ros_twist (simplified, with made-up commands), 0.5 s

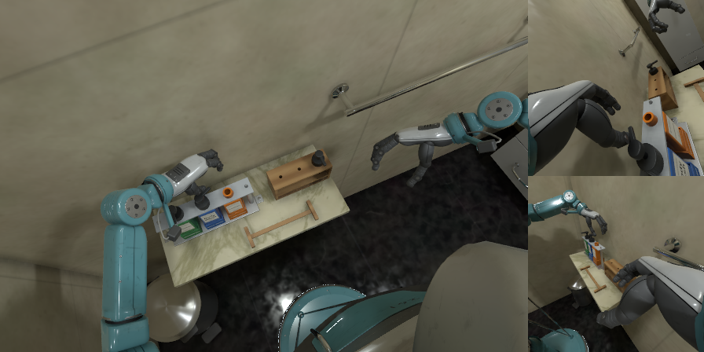R 344 -235 191, -34 55 -77, 85 52 0, 66, tips 15 6 124, 21 87 125, 4 88 125. L 534 142 184, 15 -29 -95, -43 85 -32, 47, tips 13 -14 124, 21 -76 125, 4 -76 125. Base. Camera 192 111 859, 39 -11 -92, -44 -90 -7

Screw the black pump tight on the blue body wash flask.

right_twist: {linear: {x: 0.000, y: 0.000, z: 0.000}, angular: {x: 0.00, y: 0.00, z: 0.00}}
right_gripper: {position: 0.066}
right_thumb: {thumb_x: 0.000, thumb_y: 0.000, thumb_z: 0.000}
right_index: {index_x: 0.000, index_y: 0.000, index_z: 0.000}
right_middle: {middle_x: 0.000, middle_y: 0.000, middle_z: 0.000}
left_twist: {linear: {x: -0.066, y: 0.002, z: 0.037}, angular: {x: 0.04, y: 0.05, z: 0.14}}
left_gripper: {position: 0.043}
left_thumb: {thumb_x: 0.003, thumb_y: -0.004, thumb_z: 0.002}
left_index: {index_x: 0.000, index_y: 0.000, index_z: 0.000}
left_middle: {middle_x: 0.000, middle_y: 0.000, middle_z: 0.000}
cmd_vel: {linear: {x: 0.000, y: 0.000}, angular: {z: 0.000}}
